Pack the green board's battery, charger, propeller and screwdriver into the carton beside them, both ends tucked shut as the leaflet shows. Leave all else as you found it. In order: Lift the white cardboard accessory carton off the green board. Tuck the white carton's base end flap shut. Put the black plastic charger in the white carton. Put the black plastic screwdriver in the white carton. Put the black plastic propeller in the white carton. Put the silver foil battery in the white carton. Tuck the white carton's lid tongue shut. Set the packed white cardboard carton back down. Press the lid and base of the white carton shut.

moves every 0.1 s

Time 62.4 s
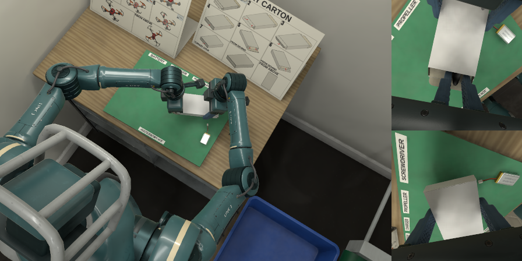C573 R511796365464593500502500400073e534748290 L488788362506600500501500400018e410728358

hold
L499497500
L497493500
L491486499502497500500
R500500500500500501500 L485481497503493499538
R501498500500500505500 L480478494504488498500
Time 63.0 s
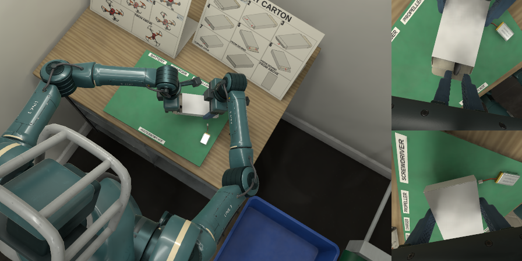C573 R511796365463593500502500400073e534748290 L484782362506600503506503400024e405725360

R502497500500500510500 L479478489505483496500
R503496500500500512500 L484484482506479495500
R503496500500500512500 L492492476507476494500
R503496500500500513500 L505502471507475493500
R503497500500500512500 L517509468507475492500
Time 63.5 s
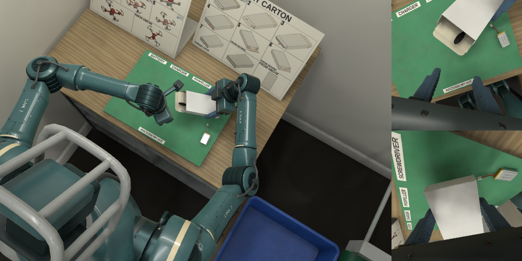C573 R512794365444583499502500400073e534747291 L479776351513597519545511412056e399725361

R502498500500500507500 L528515467506476491500
L535520469506477491500
L540525473505477490500
R500500500500500499500 L542527478505478489500
R498502500500500495500 L539525484505482489500
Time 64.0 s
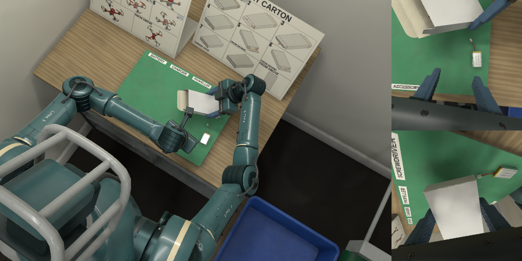C573 R513794365439579499502500400073e534747291 L498787336518591536580507441056e421736350

R497503500500500490500 L533521490504485491500
R497503500500500488500 L523515495502489493500
R498504500500500487500 L514510498501494496500
R498505500500500487500 L506505500501497498500
R497504500500500489500
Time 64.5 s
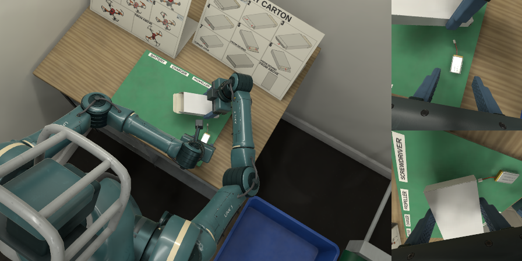C573 R511796365458591499502500400073e534748290 L509794332521588543590501456056e430741341

R498502500500500493500
hold
hold
L501505502500500500486
L501511504
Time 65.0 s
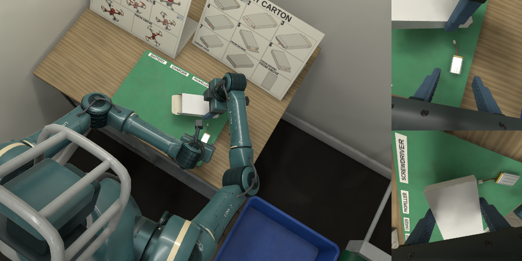C573 R511796365464593499502500400073e534748290 L509795333521587544590500456052e430742341

L502518505
L503523506500500500496
L503522505
L502517504
L501511502
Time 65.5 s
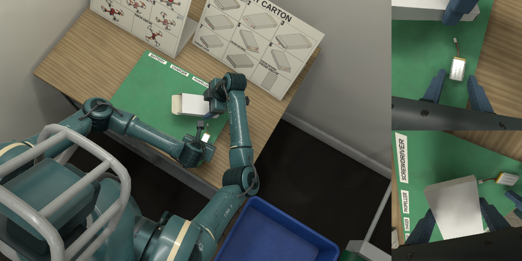C573 R511796365464593499502500400073e534748290 L510805336521588544590501456039e430745339

L501507501
hold
L500503501
L500503501500500500481
hold
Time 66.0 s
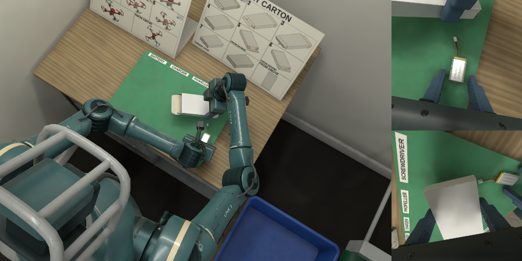C573 R511796365464593499502500400073e534748290 L511807336522587543590500456036e430746339

hold
R500500500
hold
hold
hold
L495497500500501502500
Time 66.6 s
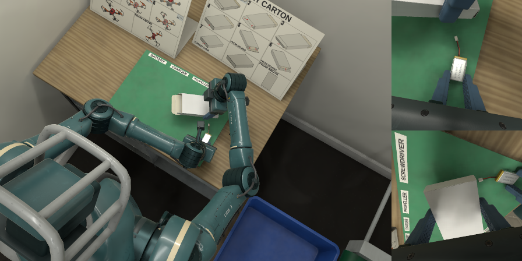C573 R511796365464593499502500400073e534748290 L511807336522587543590500456023e430746338

L491490498499504503500
L486477495498509504500
L478467494497513506500
L470459497496517507500
L464456503496520507500
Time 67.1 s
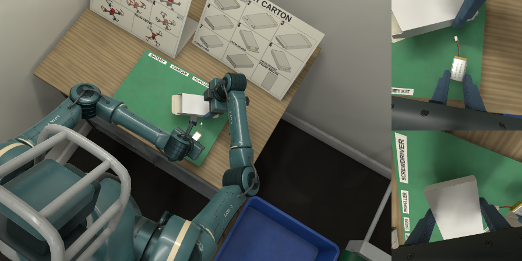C573 R511796365464593499502500400073e534748290 L499791334522591534577505436023e422739348

L460458512495522507500
L459462520495523507500
L460467529495524507500
L464471536495524506500
L472477542495525504500
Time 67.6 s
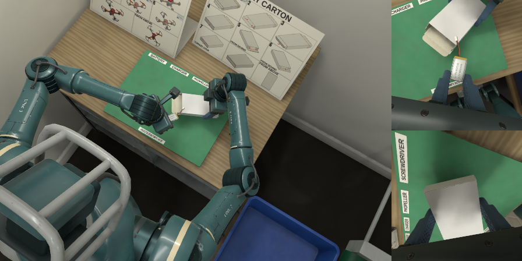C573 R511796365464593499502500400073e534748290 L478773348522596516541506409023e397725361

L480484545495526503500
L491491542496525503500
L499496535497521502500
L504499524498515501500
L505500514499510500500
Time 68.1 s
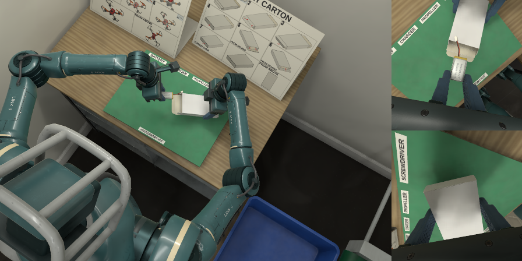C573 R511796365464593499502500400073e534748290 L476769366522598501505500400023e388720363

hold
L501500501500501500500
hold
hold
L499505500500500506500
L498509500500500513500
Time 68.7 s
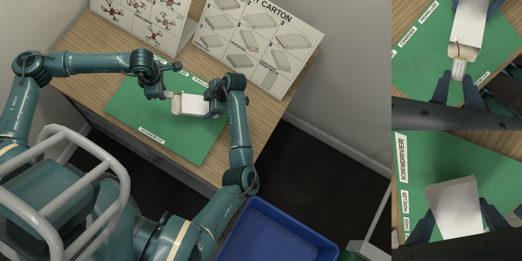C573 R511796365464593499502500400073e534748290 L476771367516599500502500400023e391720363

L498511500500500515500
L497510500500501515500
L497510500500501515500
L499509500500500514500
L505510499500500506500
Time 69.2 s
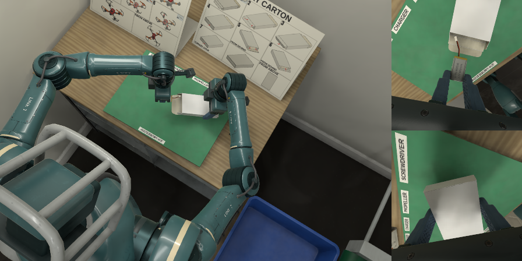C573 R511796365464593499502500400073e534748290 L475776367489599500501500400023e405718361

L511512500500500497500
L514513500500500493500
L515511500500500493500
L516511500501500493500
L516512501501500493500
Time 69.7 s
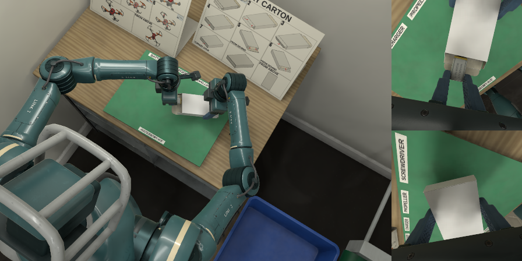C573 R511796365464593499502500400073e534748290 L483783367501600501501501400023e408722360

L515512500500500493500
L514511500500500493510
L509506500500500495508
hold
hold
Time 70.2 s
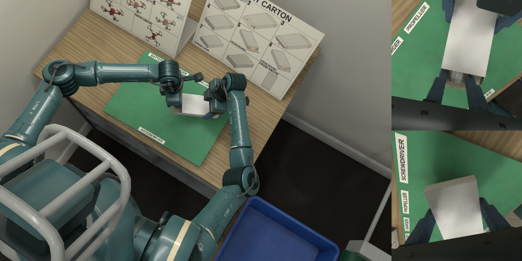C573 R511796365464593499502500400073e534748290 L488786367509600500501500400033e408725359

hold
hold
hold
hold
hold
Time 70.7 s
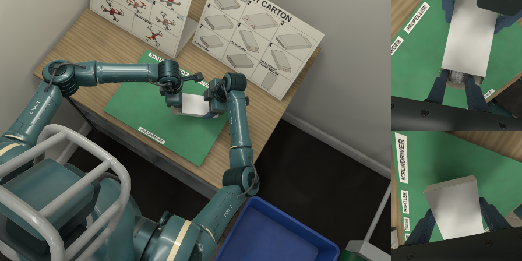C573 R511796365464593499502500400073e534748290 L488786367509600500501500400031e408725359

hold
hold
hold
hold
hold
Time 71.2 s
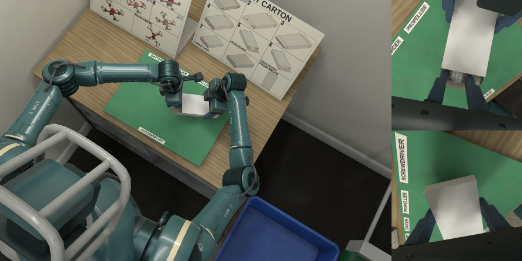C573 R511796365464593499502500400073e534748290 L488786367509600500501500400031e408725359

L499497500
L498494500
L497489500500500497500
R500500500500500501500 L496485500500500493540
R501498500500500506500 L495483499500500488540
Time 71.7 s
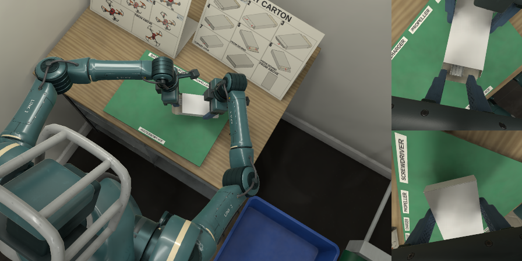C573 R511796365462593499502500400073e534748290 L486781367516599501501500400040e404724360

R502496500500500511500 L496483499500500484540
R503496500500500513500 L497485498500500480540
R503496500500500513500 L498488497500500476533
R503496500500500513500 L499490497500499474500
R502496500500500512500 L500492497500499475500
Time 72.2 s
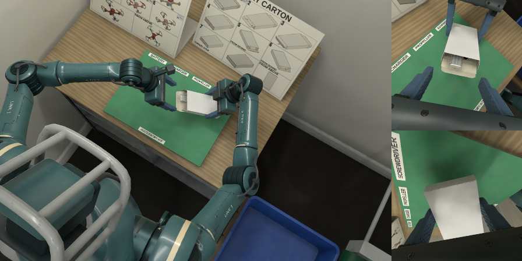C573 R513794365441581499502500400073e534747291 L485774366555583501502500400085e382729360

R502497500500500507500 L501495498500500478500
R501499500 L502496499500500482500
L502498499500500488500
L501499500500500493500
R499501500500500496500
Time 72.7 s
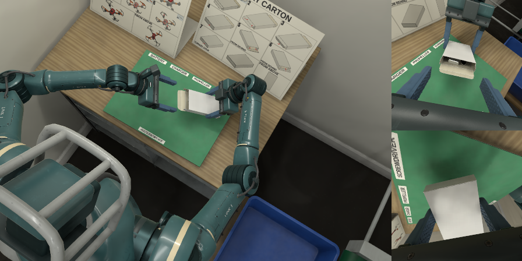C573 R513794365439579499502500400073e534747291 L486772365574567501502500400086e370735356

R498502500500500492500 L500500500500500499500
R498503500500500491500
R498503500500500491500
hold
hold
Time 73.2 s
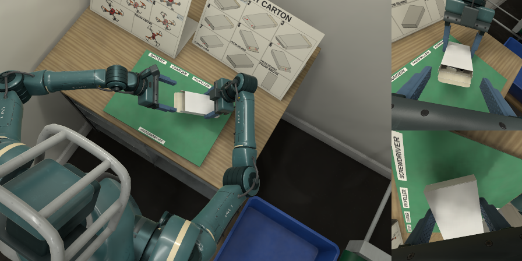C573 R512795365450586499502500400073e535747290 L486772365574567501502500400086e370736356

hold
hold
L503503499500500500497
L506506499
L510510499
L513513500501500500500
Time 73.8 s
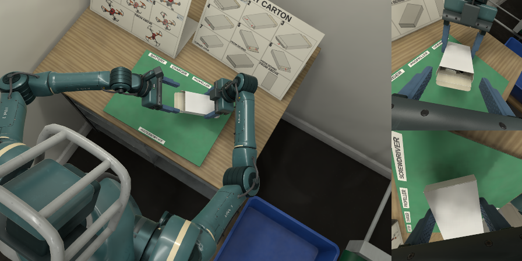C573 R512795365449586499502500400073e535747290 L489775365574567501502500400083e373737356

L512513500
L510511500
L507507500
L504504499500500500479
L501502500
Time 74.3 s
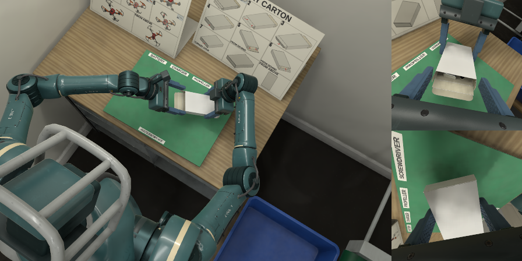C573 R512795365449586499502500400073e535747290 L493780365574567502502501400076e377740355

hold
hold
hold
hold
L500500500500500500480
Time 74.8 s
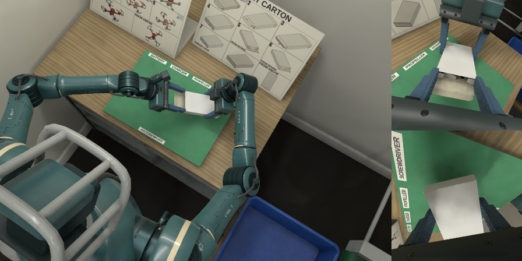C573 R512795365449586499502500400073e535747290 L493780365574567502502501400062e377740355

hold
L501501500
L502501500
hold
L499498500
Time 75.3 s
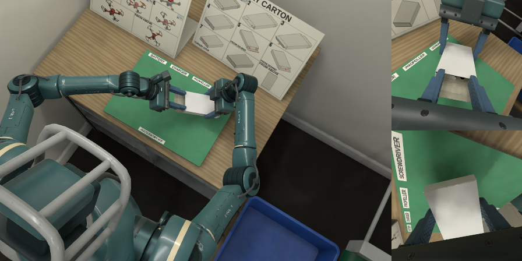C573 R512795365449586499502500400073e535747290 L494780365574567502502501400042e378740355

L496495500501501500500
L491491500502502501500
L488488500504504501472
L487486500509509502500
L488487500514514504500
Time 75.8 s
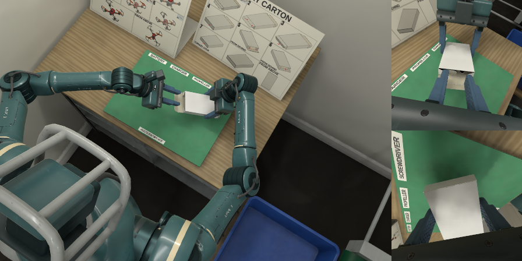C573 R512795365449586499502500400073e535747290 L488774365572569502491511401025e374736356

L490491501519519505500
L493495501523524506500
L495498502524526506500
L496499502524527506500
L498500502523528506500
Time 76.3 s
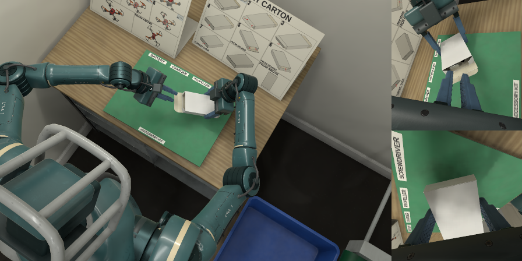C573 R512795365449586499502500400073e535747290 L485772366565576501447546429014e373729359

L499502502522528507500e509484506
L500503502522528507500
L501504502521528506500
L501505501519526505500
L501504501515522505500
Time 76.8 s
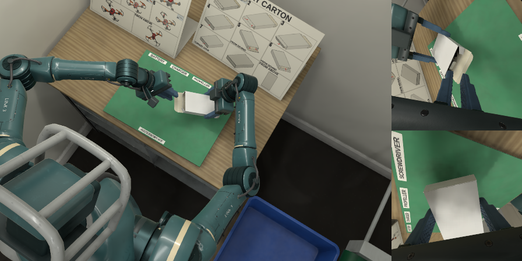C573 R512795365449586499502500400073e535747290 L485774366556583501419556485014e378723361

L501503501510515504500
L501502500506509502500
L500501500503504500500
L500500500501501500500
hold
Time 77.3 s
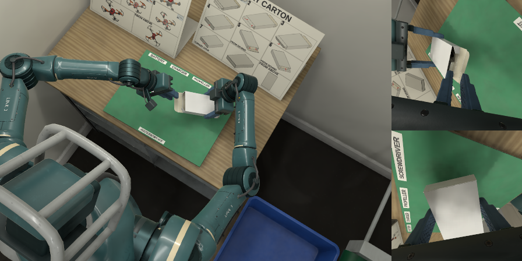C573 R512795365449586499502500400073e535747290 L485775366554584501416554499014e380722362

hold
hold
hold
hold
hold
